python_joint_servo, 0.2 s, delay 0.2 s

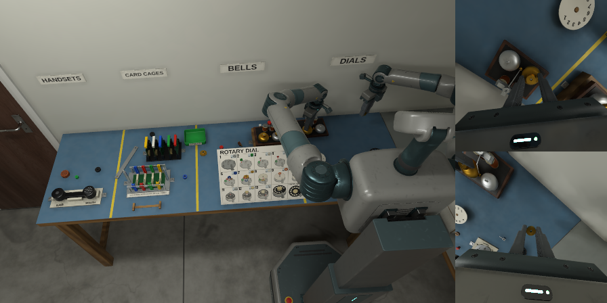R joints 89 34 -104 86 -90 76 -158, 676 -218 166, 0 0 -100, 50 -86 0, 25. L joints 81 14 -107 70 -92 69 106, 686 59 63, 0 0 -100, -74 68 0, 36. Torso joints 908. Base. Camera -423 542 1421, 58 -1 -81, -5 -100 -2
right.servo_j([1.556, 0.594, -1.808, 1.497, -1.569, 1.326, -2.763])
right.gripper.move(0.025)
left.servo_j([1.414, 0.236, -1.872, 1.224, -1.611, 1.201, 1.848])
left.gripper.move(0.036)
torso.move(0.908)
base.move(0.000, 0.000, 0.000)

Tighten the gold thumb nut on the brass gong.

right.gripper.move(0.000)
left.servo_j([1.415, 0.235, -1.871, 1.221, -1.609, 1.203, 1.850])
left.gripper.move(0.000)
